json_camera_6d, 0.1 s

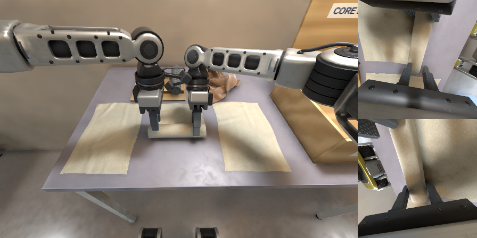R 53 31 467, 0 96 28, 1 -28 96, 43. L -67 9 437, 0 77 64, -1 64 -77, 28. Base. Head 0 49. Camera 400, 0 -66 -75
{"right": {"position": [0.053, 0.031, 0.467], "rotation": [-1.000, -0.004, 0.004, 0.005, -0.276, 0.961], "gripper": 0.043}, "left": {"position": [-0.067, 0.009, 0.437], "rotation": [1.000, 0.010, -0.005, -0.010, 0.641, -0.767], "gripper": 0.028}, "base": [0.000, 0.000, 0.000], "head": [-0.002, 0.850]}

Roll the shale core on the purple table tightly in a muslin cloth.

{"right": {"position": [0.053, 0.032, 0.468], "rotation": [-1.000, -0.003, 0.003, 0.003, -0.273, 0.962], "gripper": 0.038}, "left": {"position": [-0.067, 0.020, 0.429], "rotation": [1.000, 0.010, -0.004, -0.010, 0.706, -0.708], "gripper": 0.015}, "base": [0.000, 0.000, 0.000], "head": [-0.002, 0.850]}
